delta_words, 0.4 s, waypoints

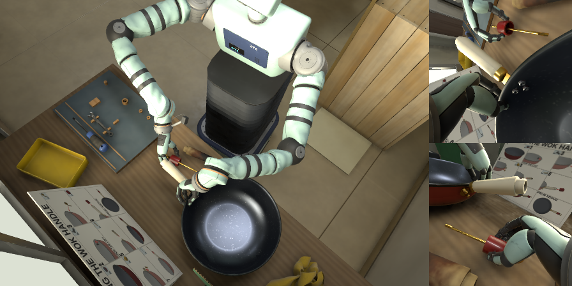R -83 1039 433, 44 87 -23, -47 0 -88, 26, tips 12 19 104, 18 57 105, 3 58 105. L -26 987 262, -2 84 -54, 86 -26 -44, 0, tips 13 -34 103, 18 -43 105, 3 -43 103. Base. Camera 1070, 6 90 44, 100 -6 0

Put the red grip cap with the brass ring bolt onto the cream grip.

R left 78 up 117 away 48 tipaway 8 cw 8 tipleft 12 close 15t502521494i499486496m501494498 L up 1 tipaway 0 open 1t508459469i497526483m502521483 B500500500
